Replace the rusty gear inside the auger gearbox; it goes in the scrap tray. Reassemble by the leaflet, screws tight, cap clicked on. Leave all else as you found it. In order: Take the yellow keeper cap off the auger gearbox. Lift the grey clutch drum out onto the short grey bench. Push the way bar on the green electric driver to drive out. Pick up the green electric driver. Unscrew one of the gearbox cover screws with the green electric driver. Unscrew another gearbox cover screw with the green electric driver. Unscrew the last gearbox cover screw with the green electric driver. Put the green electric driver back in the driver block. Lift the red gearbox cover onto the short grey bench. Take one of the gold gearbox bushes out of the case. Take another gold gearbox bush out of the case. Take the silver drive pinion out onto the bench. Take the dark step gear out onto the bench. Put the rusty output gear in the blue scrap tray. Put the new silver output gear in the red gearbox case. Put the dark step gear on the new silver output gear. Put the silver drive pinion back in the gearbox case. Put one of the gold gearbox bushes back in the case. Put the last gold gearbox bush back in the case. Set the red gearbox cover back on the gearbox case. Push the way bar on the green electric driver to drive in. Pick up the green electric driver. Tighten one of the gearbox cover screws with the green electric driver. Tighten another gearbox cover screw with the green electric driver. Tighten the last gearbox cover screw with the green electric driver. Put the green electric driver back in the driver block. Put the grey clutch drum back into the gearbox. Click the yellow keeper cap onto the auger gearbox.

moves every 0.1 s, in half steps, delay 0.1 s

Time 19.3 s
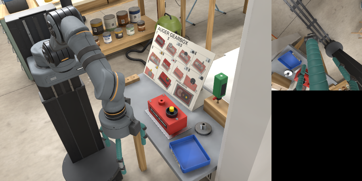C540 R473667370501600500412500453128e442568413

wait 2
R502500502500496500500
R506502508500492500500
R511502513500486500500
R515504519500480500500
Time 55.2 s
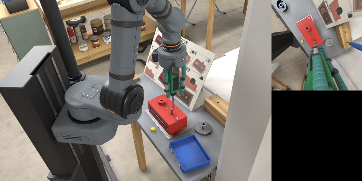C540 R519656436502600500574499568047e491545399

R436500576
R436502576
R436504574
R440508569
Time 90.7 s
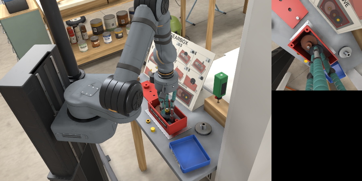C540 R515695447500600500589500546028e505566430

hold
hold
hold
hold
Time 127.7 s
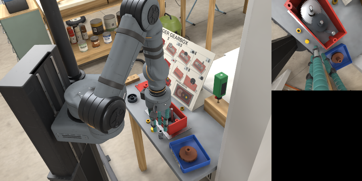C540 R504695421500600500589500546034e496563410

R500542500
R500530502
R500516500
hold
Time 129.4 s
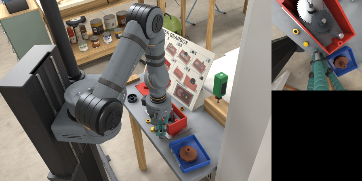C540 R505703421500600500589500546015e499571413

R500462500
R500440498e470450462
R502428502
R507426510
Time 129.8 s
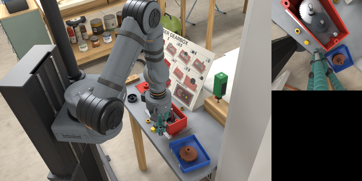C540 R505696421500600500589500546015e495565409

R517434523
R534438542
R547440555
R551450559
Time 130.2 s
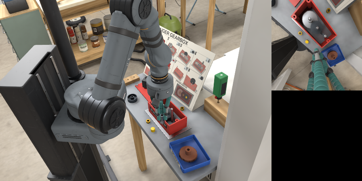C540 R508680426500600500589500546015e491555403

R547464557
R534488542
R519508525
R511512511
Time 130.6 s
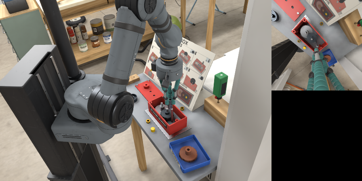C540 R518672437499600500589501546015e495554406

R504506504
hold
hold
R500506500
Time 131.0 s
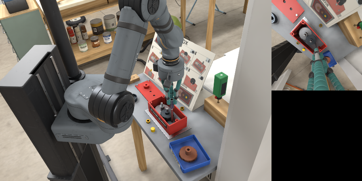C540 R519674439500600500589500546015e497555408

R498512500
R498516500
R500514500
R500508500
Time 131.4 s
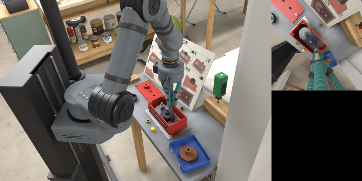C540 R519677439500600500589500546015e497557409

hold
hold
R500520500
R500542500
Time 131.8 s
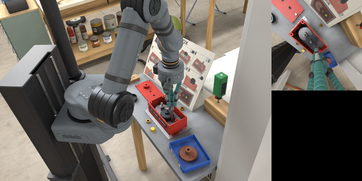C540 R519678439500600500589500546015e498557409

R500554500
R500554500
R500554500e515540521
R500552500e513540519
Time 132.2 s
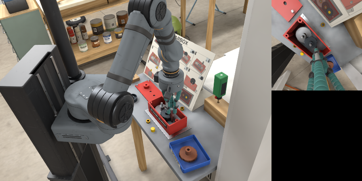C540 R519689439500600500589500546015e501564415

R500542500e509530512
R500528500
R500514500
hold
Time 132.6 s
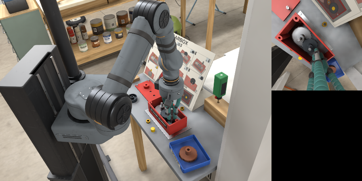C540 R519698439500600500589500546015e504571418

hold
R500500500500498500517
R500498500
R500496500
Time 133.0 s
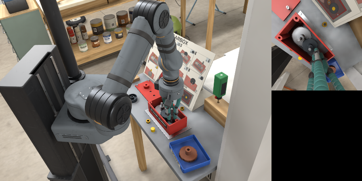C540 R519698439500600500589500546019e504571418

R500490500
R500472500
R500452502
R496436502
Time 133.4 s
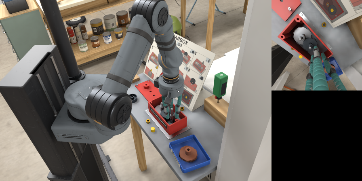C540 R519693439500600500589500546032e503569417

R490430503
R474448505
R453474513
R427502520
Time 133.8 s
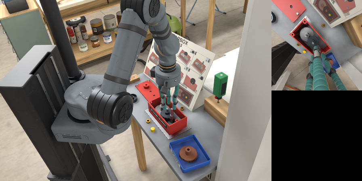C540 R515681439500600501589499546032e497559411

R409520527
R409536525
R421546522
R449560513
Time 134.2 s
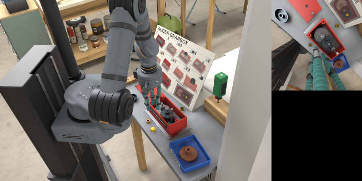C540 R496686445501600500589499546032e488560418

R474570505
R492566502
R498554500
R500534500
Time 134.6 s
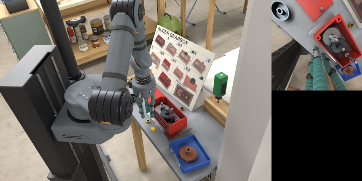C540 R491700446500600500589500546032e486569428

R500516500
hold
hold
hold
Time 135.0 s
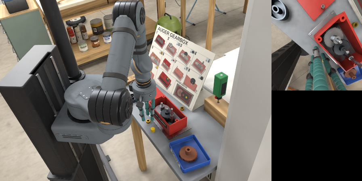C540 R491703446500600500589500546032e487573430

R500516500
R500530500
R500530500
R500522500
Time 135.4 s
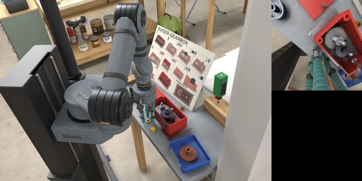C540 R491707446500600500589500546032e487576432

R500512500
R500504500
hold
hold
R500500500500500500468
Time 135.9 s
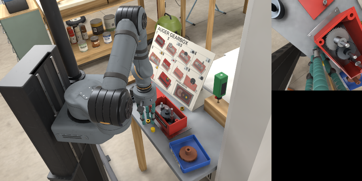C540 R491710446500600500589500546032e488579433

hold
hold
hold
hold
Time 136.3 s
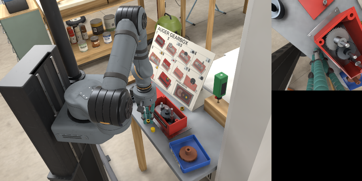C540 R491710446500600500589500546019e488579433

hold
hold
hold
R500478500
R500454500
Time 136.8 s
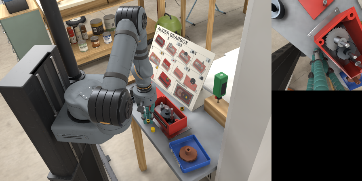C540 R491710446500600500589500546018e488579433

R500432500
R504420502
R521426513
R542442528
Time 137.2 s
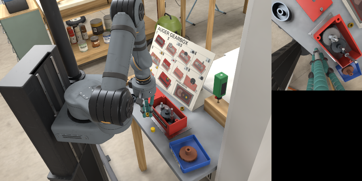C540 R491696446500600501589499546018e486567426

R566458540
R579470548
R562494539
R537514522
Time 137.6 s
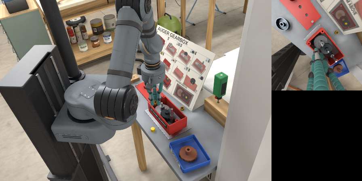C540 R502686452499600500589500546018e493562424

R519516511
R508508506
hold
R500502500
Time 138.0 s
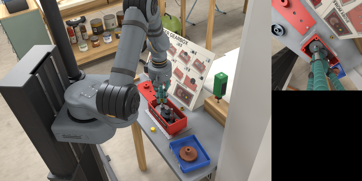C540 R509688457500600500589500546018e497565427

hold
hold
R500506498
R500512498
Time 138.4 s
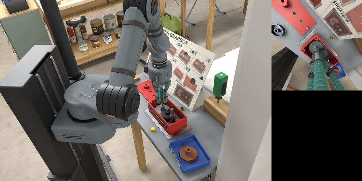C540 R509688457500600500589500546018e497565428

R500514500
R500514500500502500500
hold
R500504500500500500500
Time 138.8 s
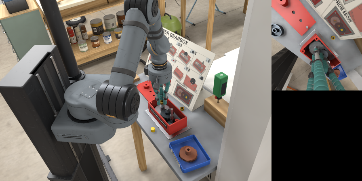C540 R509691457500600500589500546018e497567429

hold
hold
R500514500
R500526500
R500520500
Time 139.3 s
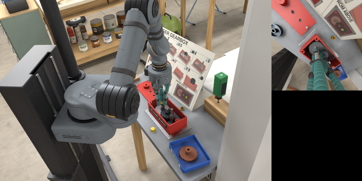C540 R509693457500600500589500546018e497568430

hold
hold
R500498500500500500514
hold
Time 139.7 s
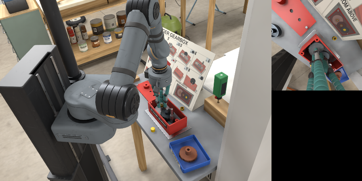C540 R509695457500600500589500546018e498570431

R500496500
R500492500
R502476500
R506464502
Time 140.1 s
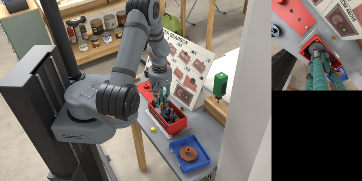C540 R509695457500600500589500546032e498569430

R520466505
R538478508
R563494513
R581506518
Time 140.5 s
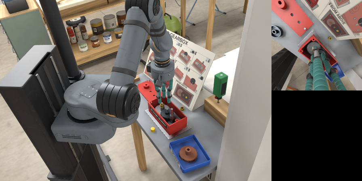C540 R513688458500600500589500546032e499566428

R583516517
R575526516
R551540511
R528550506e523544513
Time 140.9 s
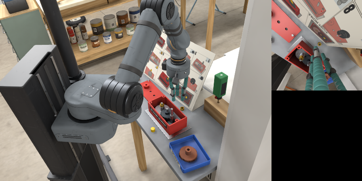C540 R530691462499600500589501546032e510572431

R510552503
R502546500
R500530500
R500514500
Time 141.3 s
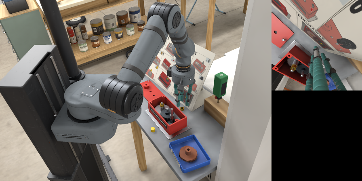C540 R534701462499600500589501546032e515581434

hold
hold
R500500500
hold
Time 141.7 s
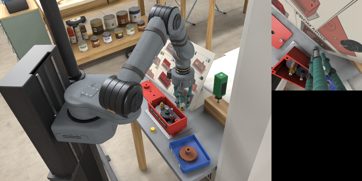C540 R534703462500600500589500546032e515582434

hold
hold
R500516502
R500530502
R500532500
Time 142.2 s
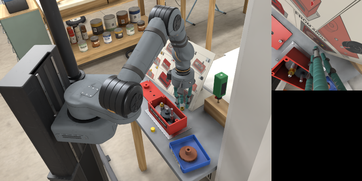C540 R534706463500600500589500546032e515583435

R500522500
R500512500
hold
hold
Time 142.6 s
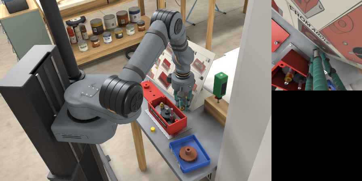C540 R534710463500600500589500546032e516587436

hold
R500500500500500500468
hold
hold
hold
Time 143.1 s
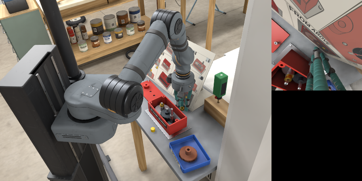C540 R534710463500600500589500546023e516587436

hold
hold
hold
hold
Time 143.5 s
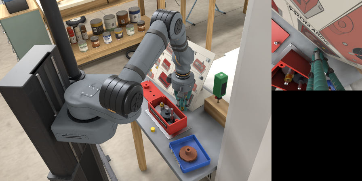C540 R534710463500600500589500546018e516587436

R500482500
R500462500
R500440500
R498430498
